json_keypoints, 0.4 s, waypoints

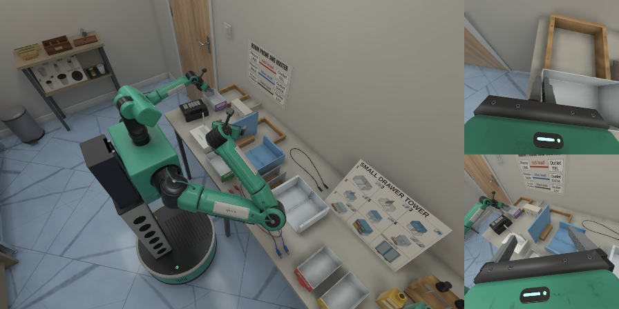R 431 -131 410, 67 55 -50, 63 -78 -3, 110. L 694 582 62, 65 0 -76, 0 -100 0, 5. Base. Camera 0 -817 1190, 33 54 -77, 84 -54 -2
{"right": {"points": [350.8, -197.5, 470.0, 390.1, -80.3, 412.1, 471.4, -181.7, 408.2]}, "left": {"points": [616.0, 581.7, 153.6, 694.0, 569.5, 62.3, 694.0, 594.1, 62.4]}, "base": [0.0, 0.0, 0.000]}

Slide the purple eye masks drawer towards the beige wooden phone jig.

{"right": {"points": [350.7, -197.7, 469.8, 390.0, -80.5, 412.1, 471.3, -181.9, 408.1]}, "left": {"points": [616.6, 581.8, 154.1, 694.6, 557.4, 62.9, 694.5, 605.9, 62.8]}, "base": [0.0, 0.2, 0.000]}
